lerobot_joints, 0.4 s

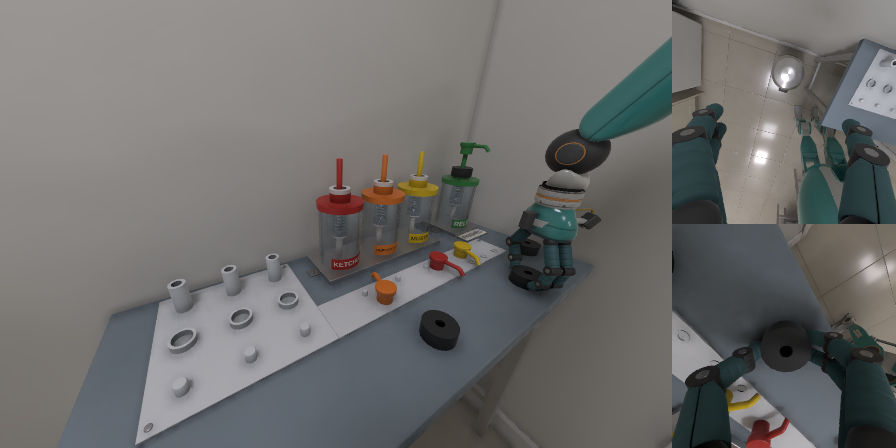R joints 79 117 -128 106 104 -31 -146, 168 -603 17, -1 0 -100, -72 70 1, 44, tips 0 -30 145, 12 31 146, -12 32 146. L joints 117 75 -86 88 -68 98 -51, 490 290 369, 0 0 -100, 0 -100 0, 126, tips 0 75 145, 12 -74 147, -12 -74 147. Torso joints 471. Base. Head -45 24. Camera 173 -65 293, 65 -64 -41, -70 -71 0
{"right_j1.pos": 78.9, "right_j2.pos": 117.2, "right_j3.pos": -128.3, "right_j4.pos": 105.8, "right_j5.pos": 103.9, "right_j6.pos": -31.1, "right_j7.pos": -145.9, "right_grip.pos": 35, "right_thumb_x.pos": 0.0, "right_thumb_y.pos": -29.9, "right_thumb_z.pos": 144.5, "right_index_x.pos": 11.5, "right_index_y.pos": 31.5, "right_index_z.pos": 146.3, "right_middle_x.pos": -11.5, "right_middle_y.pos": 31.5, "right_middle_z.pos": 146.1, "left_j1.pos": 116.7, "left_j2.pos": 74.7, "left_j3.pos": -85.6, "left_j4.pos": 88.2, "left_j5.pos": -67.9, "left_j6.pos": 97.7, "left_j7.pos": -51.3, "left_grip.pos": 100, "left_thumb_x.pos": 0.0, "left_thumb_y.pos": 75.1, "left_thumb_z.pos": 145.4, "left_index_x.pos": 11.5, "left_index_y.pos": -74.1, "left_index_z.pos": 146.5, "left_middle_x.pos": -11.5, "left_middle_y.pos": -74.1, "left_middle_z.pos": 146.5, "t1.pos": 471.2, "forward.pos": 0.0, "left.pos": 0.0, "turn_left.pos": 0.0, "pan.pos": -44.6, "tilt.pos": 23.9}

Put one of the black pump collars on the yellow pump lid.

{"right_j1.pos": 76.4, "right_j2.pos": 120.6, "right_j3.pos": -121.6, "right_j4.pos": 107.7, "right_j5.pos": 103.7, "right_j6.pos": -35.7, "right_j7.pos": -146.0, "right_grip.pos": 23, "right_thumb_x.pos": 0.0, "right_thumb_y.pos": 1.2, "right_thumb_z.pos": 132.5, "right_index_x.pos": 11.5, "right_index_y.pos": 4.5, "right_index_z.pos": 138.3, "right_middle_x.pos": -11.5, "right_middle_y.pos": 4.5, "right_middle_z.pos": 138.1, "left_j1.pos": 116.7, "left_j2.pos": 74.7, "left_j3.pos": -85.6, "left_j4.pos": 88.2, "left_j5.pos": -67.9, "left_j6.pos": 97.8, "left_j7.pos": -51.3, "left_grip.pos": 100, "left_thumb_x.pos": 0.0, "left_thumb_y.pos": 75.1, "left_thumb_z.pos": 145.4, "left_index_x.pos": 11.5, "left_index_y.pos": -74.1, "left_index_z.pos": 146.5, "left_middle_x.pos": -11.5, "left_middle_y.pos": -74.1, "left_middle_z.pos": 146.5, "t1.pos": 471.0, "forward.pos": -0.1, "left.pos": 0.0, "turn_left.pos": 0.0, "pan.pos": -44.5, "tilt.pos": 24.0}
